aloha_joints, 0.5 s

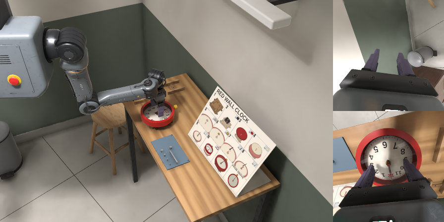R joints 9 -5 76 101 -51 -103 41, 239 -558 81, 0 0 -100, 92 40 0, 80. L joints -33 -4 -3 123 6 -35 72, 416 226 143, 82 2 -57, -57 19 -80, 50. Torso joints 603. Base. Camera -1083 -574 1279, 74 -2 -68, -3 -100 0
[-0.568, -0.064, -0.057, 2.141, 0.096, -0.611, 1.257, 0.53, 0.162, -0.083, 1.325, 1.761, -0.884, -1.802, 0.709, 0.85, 0.603, 0.000, 0.000, 0.000]

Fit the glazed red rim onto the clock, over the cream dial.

[-0.568, -0.064, -0.057, 2.147, 0.096, -0.616, 1.257, 0.53, 0.211, -0.104, 1.355, 1.831, -0.909, -1.857, 0.686, 0.85, 0.601, 0.000, 0.000, 0.000]
